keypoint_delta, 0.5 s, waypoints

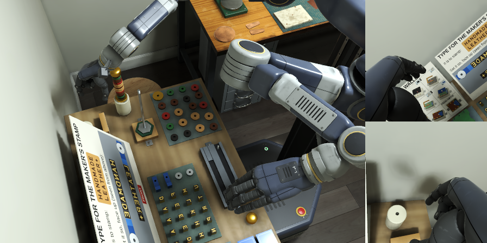R -285 985 719, -4 97 -23, -97 1 23, 42, tips 15 8 125, 15 86 125, 6 43 74, -10 40 66, -21 39 59. L 152 760 302, -25 97 -5, 95 26 18, 96, tips 15 12 123, 21 -106 124, 4 -106 125, -13 -107 122, -28 -104 102. Base. Camera 2022, 0 85 53, 100 0 0

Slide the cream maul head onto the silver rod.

R451613471493497487495496495t500500500i500500500m500500500r500500500l500500500 L500501499 B500500500
